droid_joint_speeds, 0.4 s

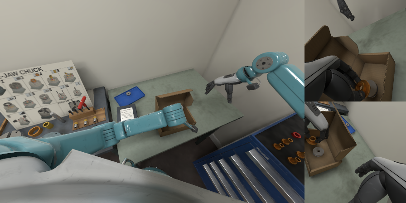R joints 68 40 -54 83 76 -82 -21, 542 -229 214, -12 -18 -98, 56 80 -22, 96, tips 15 -10 124, 21 104 125, 4 103 125. L joints 36 3 -61 106 -1 -97 55, 415 -38 115, -1 0 -100, -99 11 1, 16, tips 14 -29 124, 21 -61 126, 4 -58 123. Torso joints 366. Base. Head 14 52. Camera 122 18 615, 60 15 -79, 24 -97 0

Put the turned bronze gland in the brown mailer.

[0.00, 0.00, 0.00, 0.00, 0.00, 0.00, 0.00, 0.00, 0.000, 0.000, 0.000, 0.000, 0.000, 0.000, 0.000, 0.000, 0.000, 0.42, -0.34, -0.40, -1.15, 0.15, 0.45, 0.73, 0.98, 0.000, 0.000, 0.000, 0.000, 0.000, 0.000, 0.000, 0.000, 0.000, 0.001, 0.000, 0.000, 0.000, 0.00, 0.00]
